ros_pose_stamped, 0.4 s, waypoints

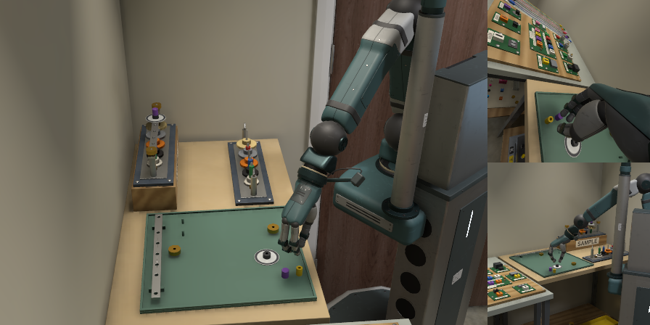R -18 487 872, 1 0 -100, -14 99 0, 12, tips 15 33 124, 24 60 125, 6 60 125. Base. Camera -689 1231 1641, 65 -57 -49, -66 -75 0
pose: {position: {x: -0.0178, y: 0.4872, z: 0.8718}, orientation: {x: -0.068, y: 0.998, z: -0.002, w: 0.003}}
gripper: {position: 0.0121}
thumb: {thumb_x: 0.0150, thumb_y: 0.0331, thumb_z: 0.1243}
index: {index_x: 0.0240, index_y: 0.0602, index_z: 0.1250}
middle: {middle_x: 0.0063, middle_y: 0.0603, middle_z: 0.1253}
base: {forward: 0.0000, left: 0.0000, turn_left: 0.000}

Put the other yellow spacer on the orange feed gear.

pose: {position: {x: -0.0328, y: 0.4930, z: 0.8489}, orientation: {x: -0.076, y: 0.997, z: 0.000, w: 0.000}}
gripper: {position: 0.0125}
thumb: {thumb_x: 0.0150, thumb_y: 0.0329, thumb_z: 0.1243}
index: {index_x: 0.0240, index_y: 0.0603, index_z: 0.1250}
middle: {middle_x: 0.0063, middle_y: 0.0605, middle_z: 0.1254}
